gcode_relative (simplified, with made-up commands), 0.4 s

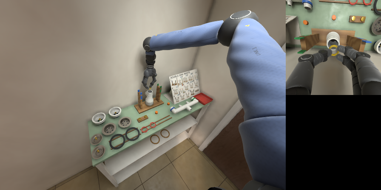R 873 -173 234, -1 0 -100, -35 94 1, 12, tips 0 -15 176, 15 20 178, -15 19 177. Base. Head -8 38. Camera 144 -16 716, 78 -10 -62, -13 -99 0

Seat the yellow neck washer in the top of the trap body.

G91 G1 X5.5 Y0.5 Z0.7 A0.0 B0.0 C0.0 S10.7
